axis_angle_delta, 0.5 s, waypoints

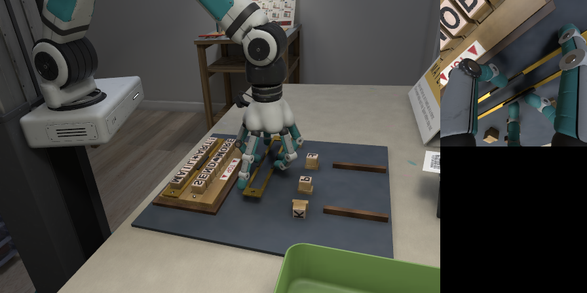R 540 -158 27, 0 0 -100, 96 -29 0, 37, tips 0 -28 133, 96 -31 142, 15 21 132, -15 21 133, -98 -32 141. Base. Camera 523 -822 408, -12 89 -45, 99 8 -10

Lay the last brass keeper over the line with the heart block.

position: -4.5 -0.2 3.7; rotation: 0.28 0.96 0.00 4.0; gripper: 2.2; thumb: 0.0 0.4 -0.2; index: -0.3 0.1 0.1; middle: -0.1 -0.3 -0.2; ring: 0.1 -0.4 -0.2; little: 0.3 0.1 0.2
